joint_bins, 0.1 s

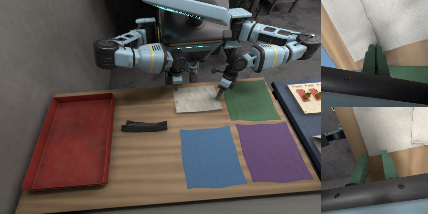R joints 148 33 -106 138 -76 73 11, 320 -109 891, 0 0 -100, 100 0 0, 28. L joints 136 48 -102 141 -107 68 -33, 404 122 877, 32 -26 -91, -70 59 -41, 2. Torso joints 326. Base. Camera 863 -209 1597, -51 0 -86, 7 100 -4

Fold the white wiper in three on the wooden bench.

128 128 128 128 128 128 128 64 129 127 128 126 132 129 126 37 128 128 128 128
